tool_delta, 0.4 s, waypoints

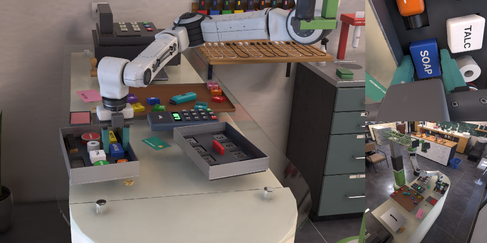R -172 626 1300, 0 100 0, -95 0 -31, 44. Base. Camera 1660, 1 38 92, 100 -3 0

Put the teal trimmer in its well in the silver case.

R498499458
